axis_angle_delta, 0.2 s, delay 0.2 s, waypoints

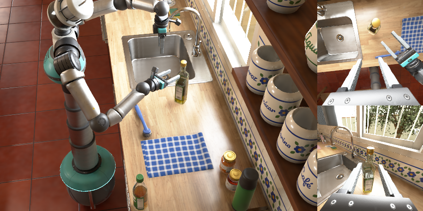R 526 -81 260, 77 59 -22, 61 -79 -1, 50. L 475 10 370, 0 0 -100, -3 -100 0, 50. Camera 174 -1537 1599, 13 68 -72, 99 -17 2

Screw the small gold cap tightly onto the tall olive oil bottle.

done
